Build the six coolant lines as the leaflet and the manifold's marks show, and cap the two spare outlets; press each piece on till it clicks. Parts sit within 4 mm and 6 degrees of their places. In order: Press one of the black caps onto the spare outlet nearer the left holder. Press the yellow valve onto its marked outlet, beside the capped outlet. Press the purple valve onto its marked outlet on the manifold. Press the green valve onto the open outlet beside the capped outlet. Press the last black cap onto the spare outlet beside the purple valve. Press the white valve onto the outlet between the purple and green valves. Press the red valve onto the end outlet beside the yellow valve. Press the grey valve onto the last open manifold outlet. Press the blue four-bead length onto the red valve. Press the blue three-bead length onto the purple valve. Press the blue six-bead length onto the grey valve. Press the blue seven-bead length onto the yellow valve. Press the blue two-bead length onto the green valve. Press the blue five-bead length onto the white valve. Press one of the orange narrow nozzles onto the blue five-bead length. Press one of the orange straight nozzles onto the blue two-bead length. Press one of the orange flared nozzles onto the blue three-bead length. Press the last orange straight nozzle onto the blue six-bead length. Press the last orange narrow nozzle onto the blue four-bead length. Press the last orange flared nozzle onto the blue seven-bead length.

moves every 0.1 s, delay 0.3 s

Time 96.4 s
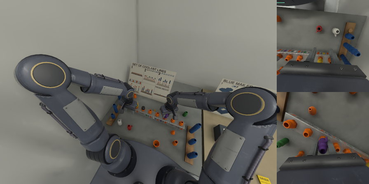C549 R552668331500600500402500482030e577554282 L483651332500600500409500541045e439539295

R500501499500500500515
hold
hold
hold
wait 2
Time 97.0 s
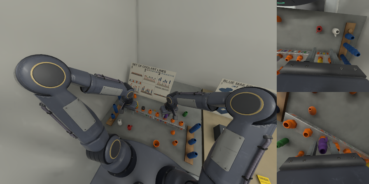C549 R552668332500600500402500482045e577554282 L483651332500600500409500541045e439539295

hold
R500489499 L492496495
R501476499 L483492491
R502463499500498500500 L471493485
R506458500500494500511 L462497481
R516465503500486500500 L461501480
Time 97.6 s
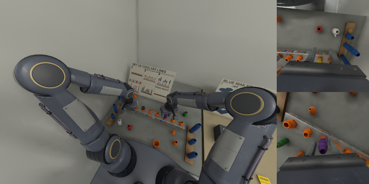C549 R552665331500600500402500482045e578552279 L481650331500600500409500541045e438538290

R526477505500478500500 L465502482
R531493507500474500500 L473504487
R533503507500472500500 L481505491
R533510507500471500500 L490503494
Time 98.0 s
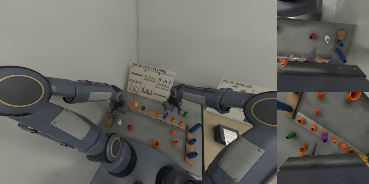C549 R557650333500600500405500468045e583548272 L466650324500600500409500541045e435536275

R532513507500472500500
R532514506500472500500 L499499499500500500500
R531513506500473500500
R531514506500473500500 L500500499
